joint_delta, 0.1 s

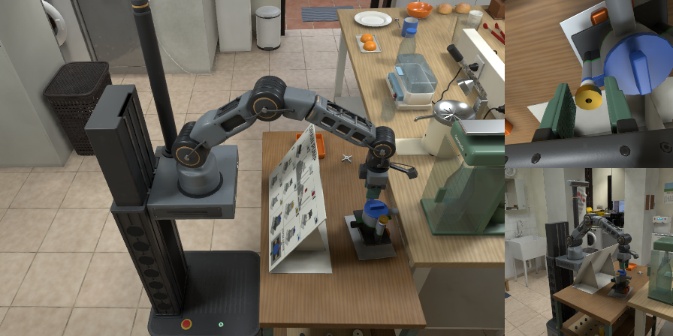R joints 11 44 71 0 64 -5, 615 -106 1047, 1 0 -100, -9 -100 0, 35. Torso joints 585. Base. Camera 301 -969 1964, -4 72 -69, 100 2 -4

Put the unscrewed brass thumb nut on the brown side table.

R500502496501505804500
